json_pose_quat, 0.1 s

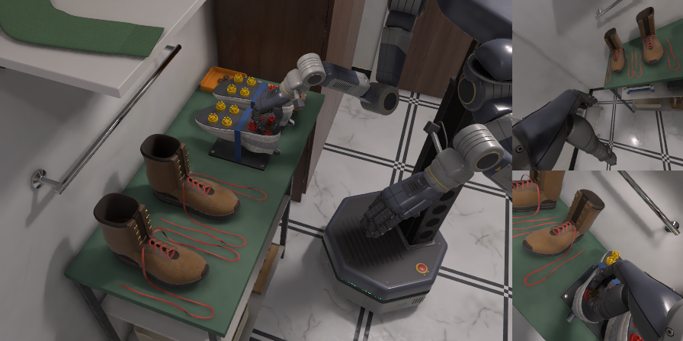R 545 -56 173, 0 0 -100, 95 -32 0, 15, tips 15 30 124, 24 61 125, 6 61 125, -10 41 57, -22 41 52. L 403 442 333, 0 0 -100, -100 0 0, 96, tips 15 12 123, 21 -106 124, 4 -106 125, -13 -107 122, -28 -104 102. Base. Camera 825 924 1144, -16 -63 -76, -97 23 1
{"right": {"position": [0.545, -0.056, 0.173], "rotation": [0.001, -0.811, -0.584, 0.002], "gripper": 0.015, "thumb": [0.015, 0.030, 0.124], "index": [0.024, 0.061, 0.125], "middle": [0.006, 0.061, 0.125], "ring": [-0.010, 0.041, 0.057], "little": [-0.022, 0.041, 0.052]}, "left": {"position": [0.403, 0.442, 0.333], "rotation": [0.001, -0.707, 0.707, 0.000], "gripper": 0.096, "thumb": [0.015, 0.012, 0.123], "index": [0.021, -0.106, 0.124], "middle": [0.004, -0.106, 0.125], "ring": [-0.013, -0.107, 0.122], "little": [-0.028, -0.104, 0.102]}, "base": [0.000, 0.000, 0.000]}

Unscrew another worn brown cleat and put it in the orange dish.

{"right": {"position": [0.545, -0.057, 0.171], "rotation": [0.001, -0.788, -0.616, 0.002], "gripper": 0.000, "thumb": [0.016, 0.049, 0.118], "index": [0.022, 0.052, 0.122], "middle": [0.006, 0.053, 0.122], "ring": [-0.011, 0.042, 0.056], "little": [-0.021, 0.042, 0.051]}, "left": {"position": [0.403, 0.441, 0.333]}}
